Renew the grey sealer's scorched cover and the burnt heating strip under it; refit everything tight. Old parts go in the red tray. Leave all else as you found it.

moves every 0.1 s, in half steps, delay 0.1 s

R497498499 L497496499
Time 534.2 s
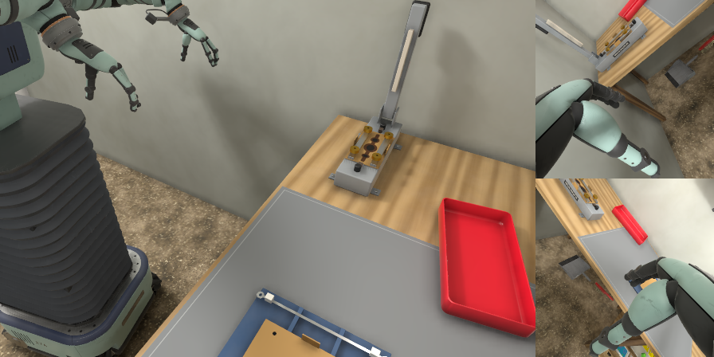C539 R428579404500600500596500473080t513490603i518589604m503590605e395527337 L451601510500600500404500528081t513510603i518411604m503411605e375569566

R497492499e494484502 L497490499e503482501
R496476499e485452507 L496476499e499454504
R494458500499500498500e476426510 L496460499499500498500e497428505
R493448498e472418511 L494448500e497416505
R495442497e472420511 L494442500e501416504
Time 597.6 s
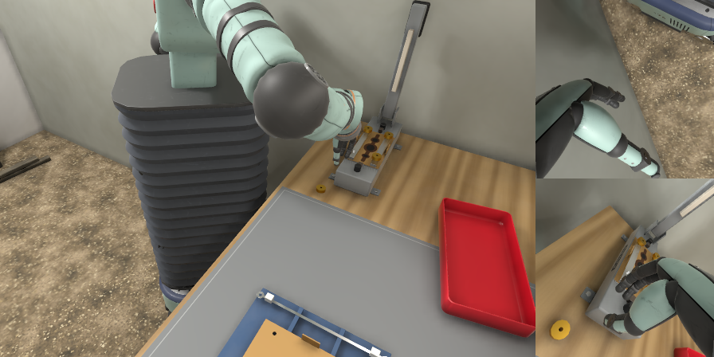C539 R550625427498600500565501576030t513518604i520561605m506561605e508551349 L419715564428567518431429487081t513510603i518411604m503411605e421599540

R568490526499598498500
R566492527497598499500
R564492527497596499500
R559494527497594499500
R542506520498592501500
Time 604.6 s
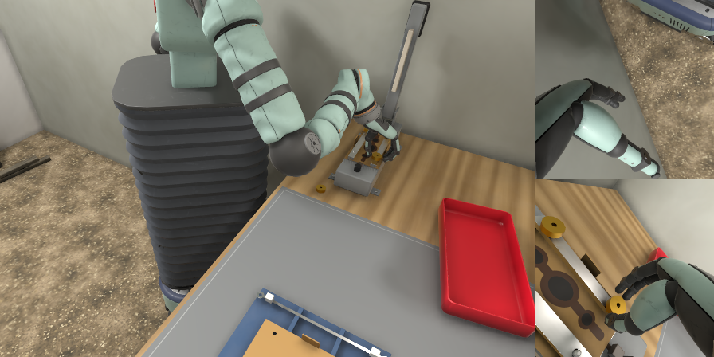C539 R575630437500600501592500461028t512519604i520559605m505560605e515588379 L419715564428567518431429487081t513510603i518411604m503411605e421599540

R496500499498516501500
hold
hold
R500500500498496501500t501501500i500498500m500498500
Rt501504500i500495500m500495500
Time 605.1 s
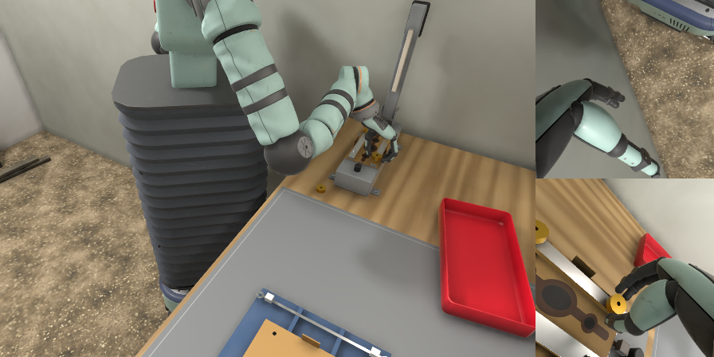C539 R575630436500600500586500449028t512519604i520559605m505560605e512593386 L419715564428567518431429487081t513510603i518411604m503411605e421599540

R500498500500494500500
R500496500500490500500t500504500i500496500m500496500
R500496500500482500500m500498499
R500498500500474500500t502524491i498488496m499489495
R500498500501458502500t505541477i497479490m499480489e518456448
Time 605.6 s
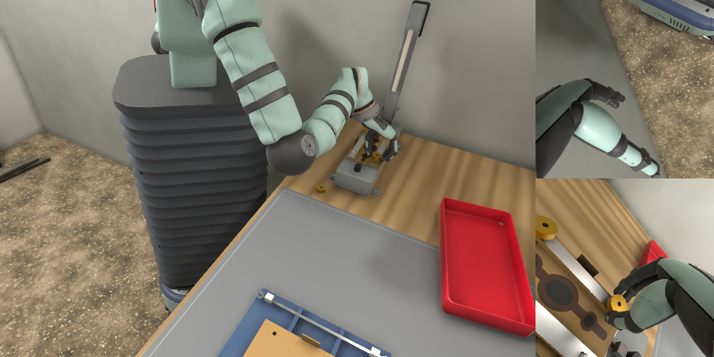C539 R575630437500600500591500459020t513522604i520554605m505555605e513591383 L419715564428567518431429487081t513510603i518411604m503411605e421599540

R499496498501440502500t506543473i496477489m499478488
R501496497500420500500t506541475i495478490m500479489
R503496497502402499500t504536480i493484493m501480490
R503496497503394501500t503532484i494487495m501483493
R501498497501394502500t502526489i496489496m501487495
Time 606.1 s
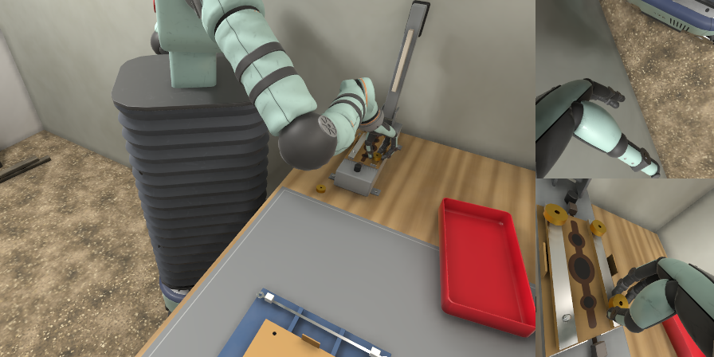C539 R574630437500600500596500529014t514526603i521552604m503554604e518575367 L419715564428567518431429487081t513510603i518411604m503411605e421599540

R503498497500402500500t500518493i498491497m502490496
R501496497502412499500t498512496i499494498m501492497e556406498
R503496497503420501500t497507498i499497499m501495498
R507496496500426500500t497506499i499498500m500495499e545454521
R506496498499428498500t497509498i499496499m500493498e516510518
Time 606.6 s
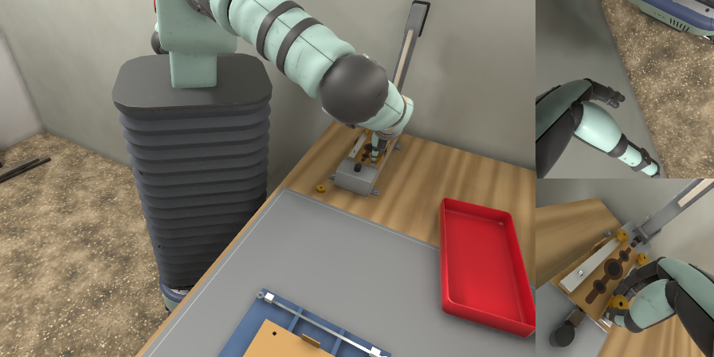C539 R574630437500600500541501591017t515524604i520553605m505555605e530550363 L419715564428567518431429487081t513510603i518411604m503411605e421599540

R504496499500418500500t497516495i498491497m500491496
R502498499501404502500t498519494i498489497m500490496
R502498499501396502500t499517494
R503496501501392502500m499490496
R501496502501392502500
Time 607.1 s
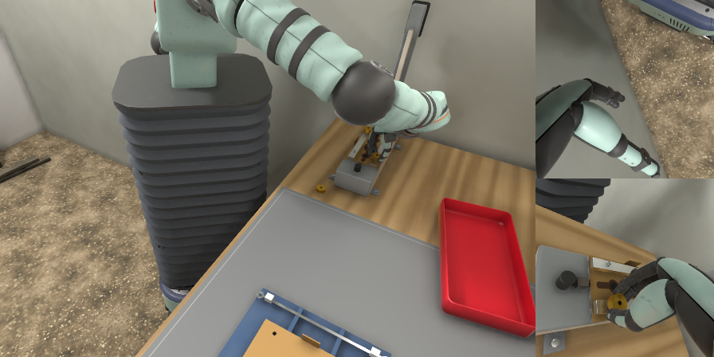C539 R575630436500600500458500591017t513525604i520554606m506555605e537556371 L419715564428567518431429487081t513510603i518411604m503411605e420599540

R501496502500392500500t500515495i498490497m499491496
R501498502500392500500t499514496i498491497
R501496502500392500500
R501496502497402499500m500492497e530492564
R501496502497418499500t500514496i499492497
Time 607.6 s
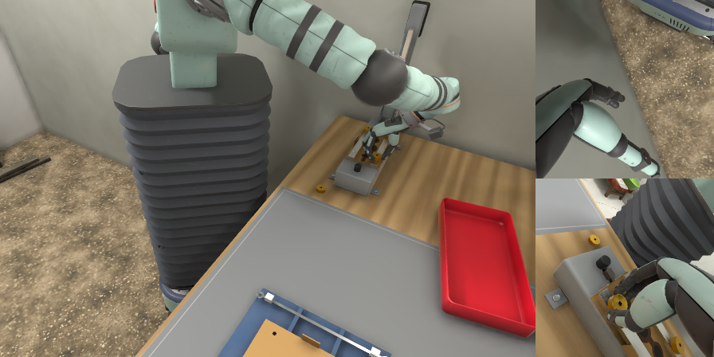C539 R575630436500600501401500514017t513524604i520554605m505554605e548559391 L419715564428567518431429487081t513510603i518411604m503411605e420599540

R501496502498446501500
R501496502500476500500
R500496500500492500500
Rt500515495i498491497m500491496
Rt500516495
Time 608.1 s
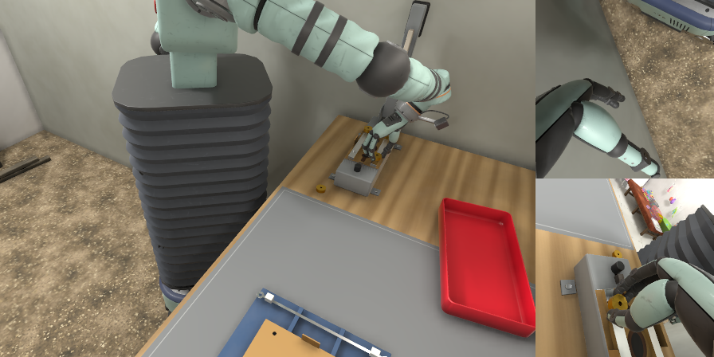C539 R575630436500600500402500481017t512524604i520554605m505554605e551558398 L419715564428567518431429487081t513510603i518411604m503411605e420599540

R499496503500504500500t500508498i499495499m500495498
R498498501500512500500t500499500i501500500m500500501
R498498501500528500500i500501500m500501500
R498496501500548500500t500499500i500502500m500502500
R498498501500570500500t500498500i500502500m500502499
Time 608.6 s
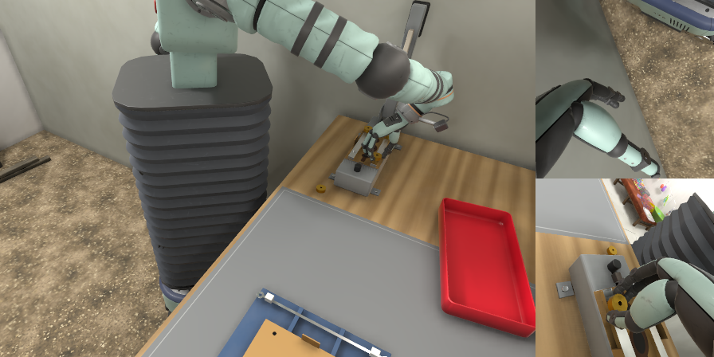C539 R575630436500600500400500496020t512523604i521555605m505556606e550558397 L419715564428567518431429487081t513510603i518411604m503411605e420599540

R500498500500592500500t500498500i500502500m500503500
R499498498500606500500t501497500i500503500
R497496499500610500500m500502500e458494419
R497496499502610499500
R499498498501610497500
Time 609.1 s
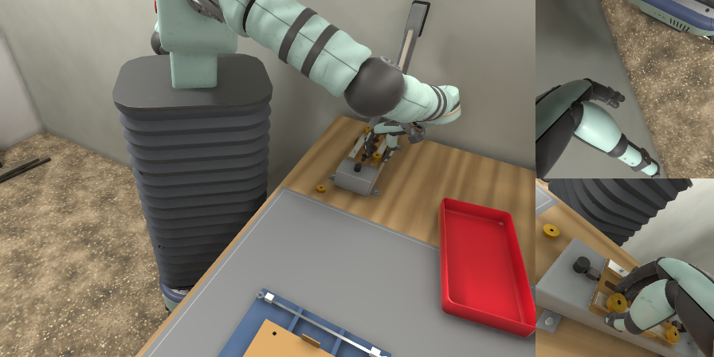C539 R575630437500600499436500577027t513520604i521559605m505559605e543558381 L419715564428567518431429487081t513510603i518411604m503411605e420599540

R499498498500610500500i499500500
R497498499500610500500e462466443
R498498501499602498500
R496496501501588497500m501500500e480476473
R496496506504580499500e461526477
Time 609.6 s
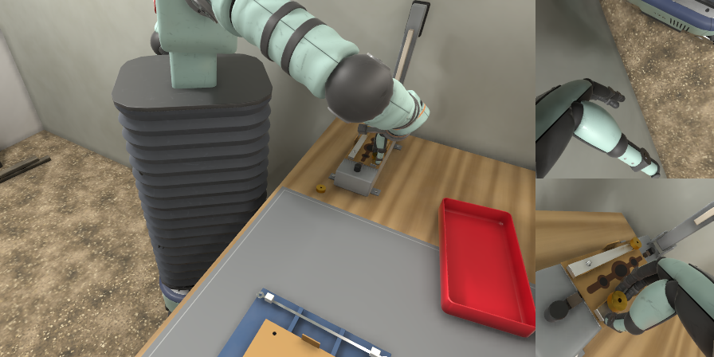C539 R575630436500600498530502595028t513519604i520559605m505560605e533551365 L419715564428567518431429487081t513510603i518411604m503411605e420599540

R496496506502586499500e439576482
R498498501500600500500
R503498497499610498500
R504496499499614496500
R502496499499612496500
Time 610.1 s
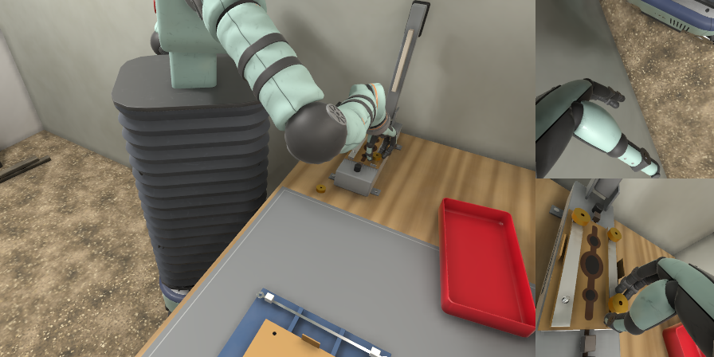C539 R575630437498600501593501536028t513519604i520559605m506560605e520568363 L419715564428567518431429487081t513510603i518411604m503411605e420599540

R502498499497610499500
R500498500496598499500
R498498501496578499500
R498500501496548501500
R496500501496520501500
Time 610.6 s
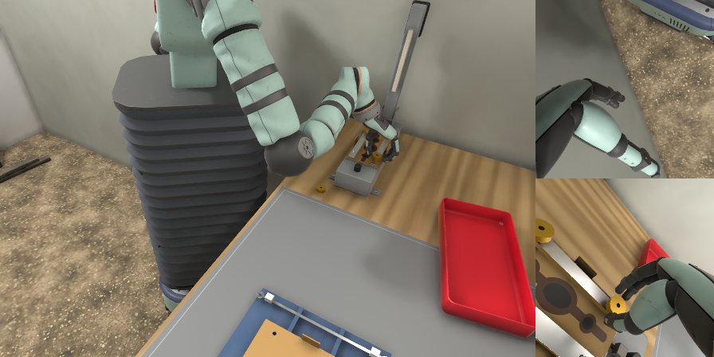C539 R575630437500600501587500451028t513519604i520559605m506560605e513593384 L419715564428567518431429487081t513510603i518411604m503411605e420599540

hold
hold
R499498498500498500500t500501500i500499500m500499500
R500498500500496500500t500505500i500495500m500495500
R500498500500492500500i500495500
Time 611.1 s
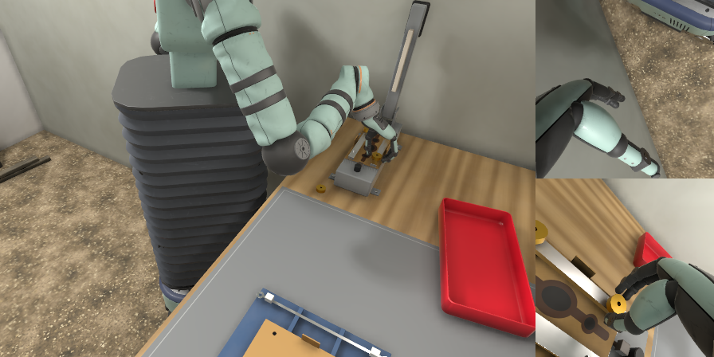C539 R575630436500600500585500448027t513519604i520559605m506559605e511595388 L419715564428567518431429487081t513510603i518411604m503411605e420599540

R500498500500490500500t500504500i500495500m500495500
R500498500500484500500t500505499i500498499m500498499
R500498500500474500500t502521493i499490497m499491496
R500498500500458500500t504534484i498484493m499485492
R499498498500440500500t504536482i497483493m499484492e521438430
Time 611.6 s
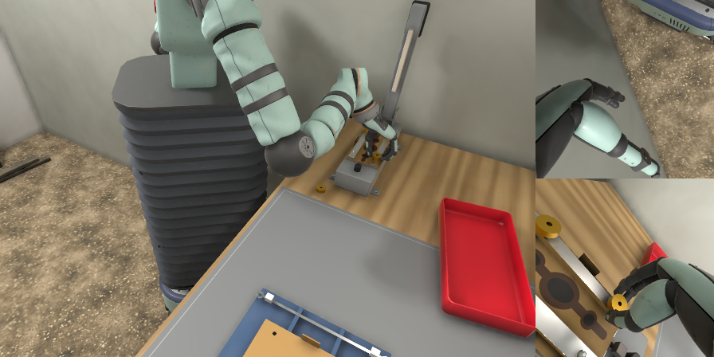C539 R575630437500600500593500464017t513524604i520554605m505554605e513592383 L419715564428567518431429487081t513510603i518411604m503411605e420599540

R501496497501418502500i497483493m499483492
R502496499501400502500t503533484m499484493
R502498499503394501500t502530486i498484494m500486494
R500498500503394501500t501527489i499487496m501489495
R500496500503402501500t500522492i499489497m500491497
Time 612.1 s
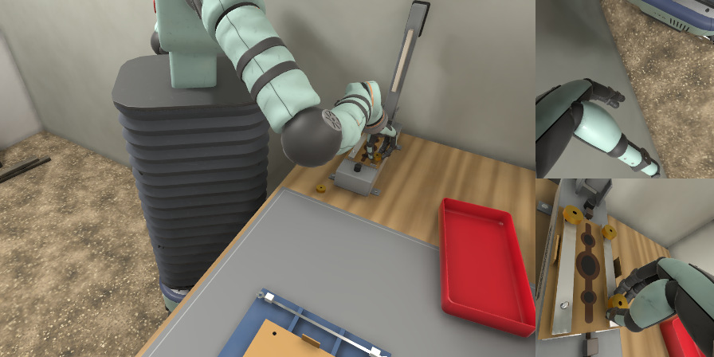C539 R575630437500600499589501546016t514525604i520553605m505553604e519571364 L419715564428567518431429487081t513510603i518411604m503411605e421599540

R498496501503408501500t499518494i499491498m500492497e558406496
R500498500500416500500t499514496i498493498m500493498
R504498499500422500500t500511497i499495498m500495498
R504496499500424500500t500508498i499496499m500496499
R502496499500414500500
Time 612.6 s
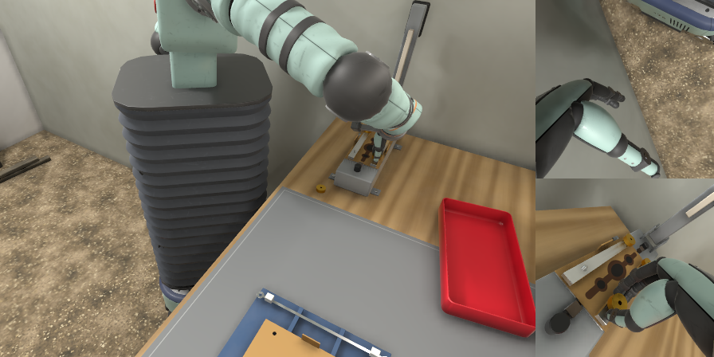C539 R575630436500600499527501596017t513524604i521554605m505554605e531550363 L419715564428567518431429487081t513510603i518411604m503411605e420599540

R500498500501400502500t499512496i498492498m500494498
R500498500503392501500t500517495i498489497m500491497
R501496502501392502500t500517494i498489496m500491496
R499496503498390501500t500517494i498488496m500490496
R498498501500390500500i498489496
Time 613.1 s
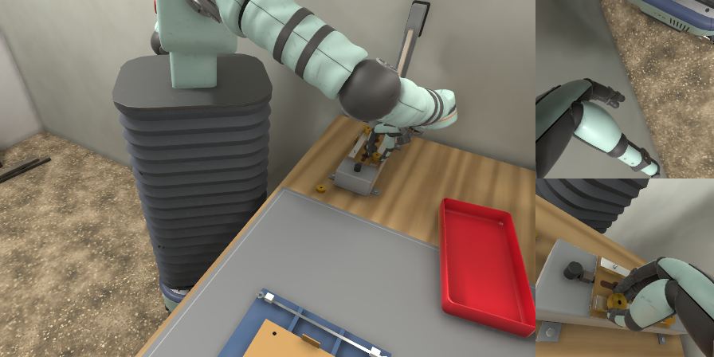C539 R575630436500600500438500579017t514525604i521555605m506554605e540557376 L419715564428567518431429487081t513510603i518411604m503411605e420599540

R498496501500392500500
R498496501497392499500t500518494
R500496500497404499500e527494563
R500496500497422499500
R500496500497450499500
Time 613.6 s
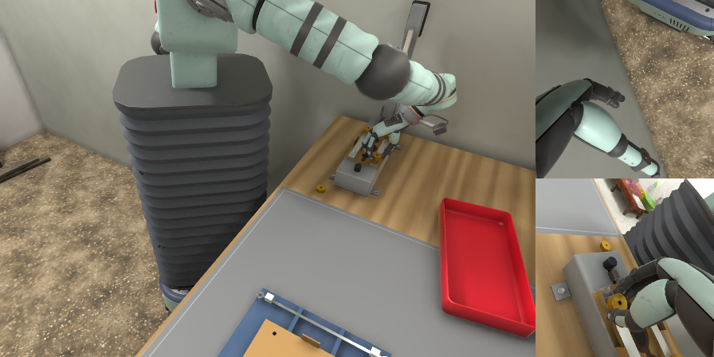C539 R575630437500600501400500496016t513525604i521554605m506554605e550558395 L419715564428567518431429487081t513510603i518411604m503411605e420599540

R500496500497478499500t501516494i498490497m499491496
hold
hold
R497496499500508500500t500510497i498494498m500494498
R497496499500518500500t500502500i500498500m500498500
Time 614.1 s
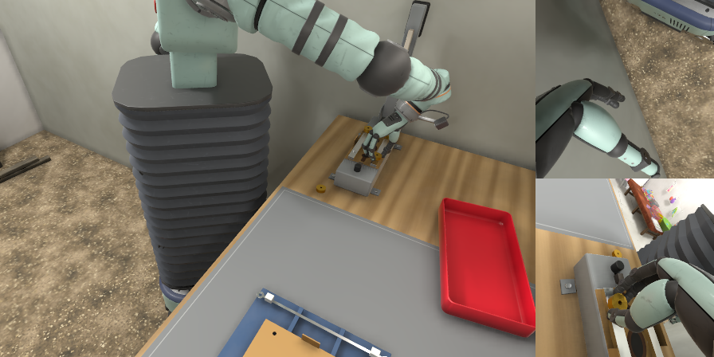C539 R575630437500600500402500482016t513525604i521554605m505554605e551557398 L419715564428567518431429487081t513510603i518411604m503411605e420599540

R500496500500538500500t500499500i500501500m500501500
R500496500500560500500t501499500i500502500m500501500
R498498501500584500500t501498500i500502500m500502500
R497498499500602500500t501498500i500502500m500502500
R499498498500610500500t501497500i500503500m500503500e461496422
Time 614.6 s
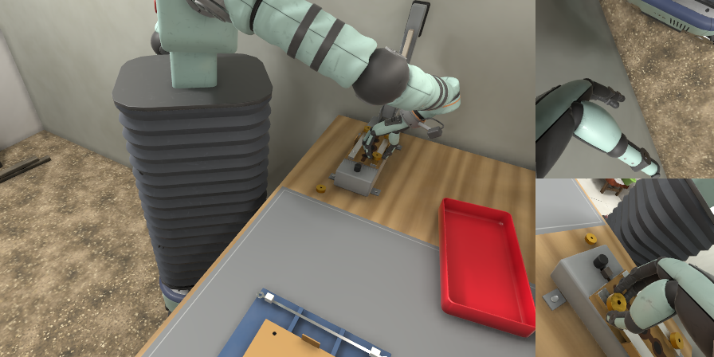C539 R575630437500600500407500536022t512522604i521557605m505557606e548558391 L419715564428567518431429487081t513510603i518411604m503411605e420599540

R497498499500612500500t500498500i500502500
R497498499500612500500
R497498499502612499500i499500500
R497498499501612497500e455470435
R497498499499608498500
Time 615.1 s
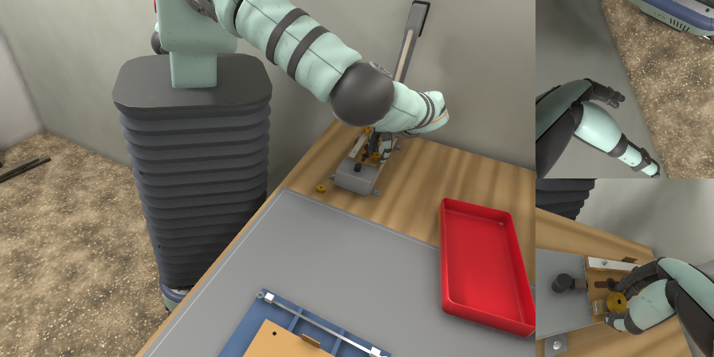C539 R575630436500600499486501599026t513520604i521559605m505559606e536556370 L419715564428567518431429487081t513510603i518411604m503411605e421599540

R498496501502596499500t500499501
R496496506504580501500e471506476
R494496506503574501500t500499500e446562478
R496498501500586500500e437590489
R501498497499602498500
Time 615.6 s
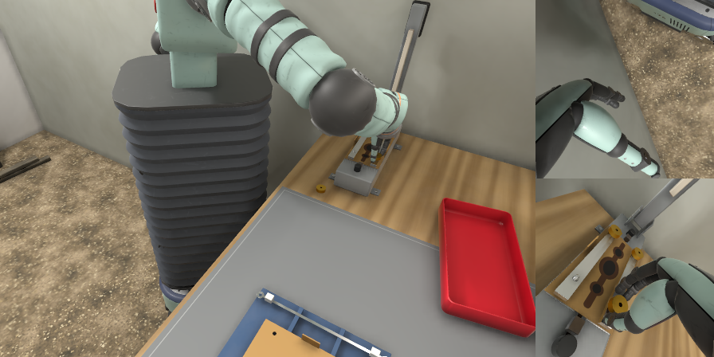C539 R574630437498600500564501577027t513519605i520559605m505559606e527555361 L419715564428567518431429487081t513510603i518411604m503411605e421599540

R504496499499610496500
R502496499497614497500
R500498500497614499500
R500498500497610499500i500501500
R500498500496594499500
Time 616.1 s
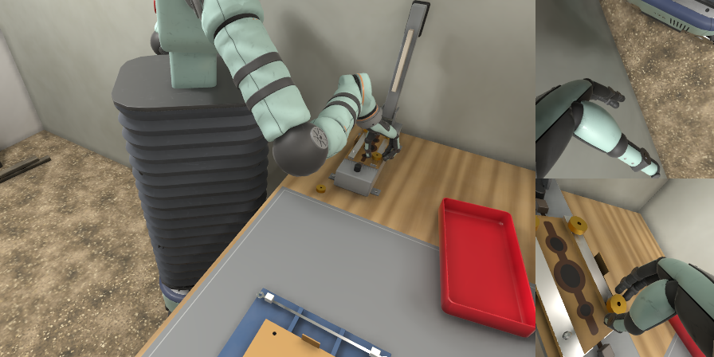C539 R575630436500600502599501484028t513519604i520559605m505559606e516582372 L419715564428567518431429487081t513510603i518411604m503411605e420599540

R498498501496574499500
R496500501496544501500
R496500501498516501500e497510524
hold
hold
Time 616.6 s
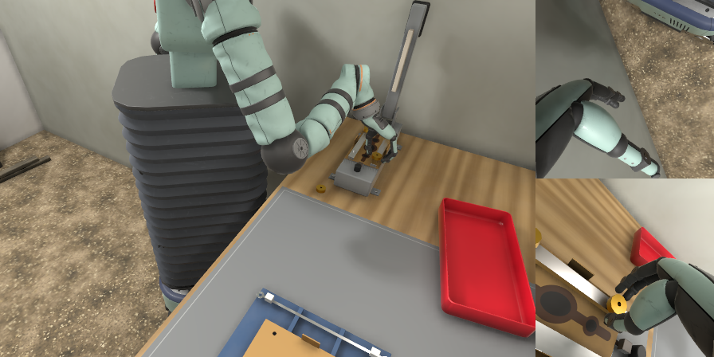C539 R575630437500600501581500441028t513519604i520560605m505559606e511596391 L419715564428567518431429487081t513510603i518411604m503411605e420599540

R500498500498498501500t500502500i500497500m500497500
R500498500498496501500t500505500i500494500m500494500
R500498500500492500500
R500498500500490500500t500504500i500496500
R500498500500484500500t501507498i499496499m500496498
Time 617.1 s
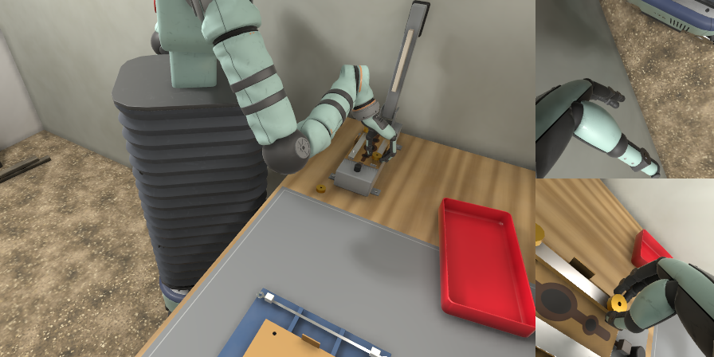C539 R575630437500600500583500445021t513521605i520555606m505555606e512595389 L419715564428567518431429487081t513510603i518411604m503411605e421599540

R499498498500474500500t502523492i498489496m500489495
R499496498501456502500t504535483i497482493m499483491
R500496500501438502500t503532484i498484493
R502496499502418499500t503531486i498483494m500484493e524418414
R501496497502400499500t501528488i498484494m502486494
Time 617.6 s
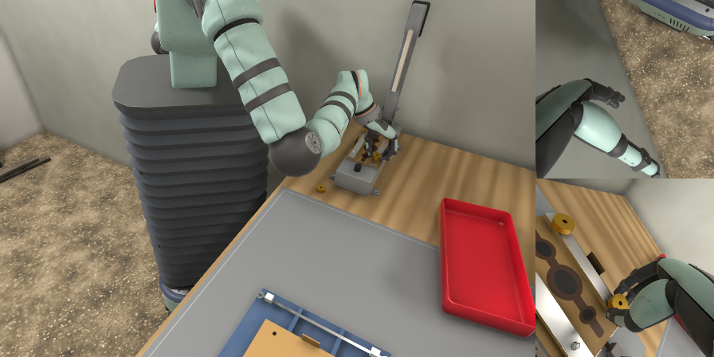C539 R575630437500600500598500483015t515525604i520553605m502552604e515587378 L419715564428567518431429487081t513510603i518411604m503411605e421599540

R501496497501392502500t500527489i498486495m502488495
R500498500501390502500t499521492i498489496m501490495
R498498501503396501500t498515495i498492498m501493497
R498496501503404501500t498511497i498495499m501494498e556402492
R500496500503412501500t498508498i499496499m501495498
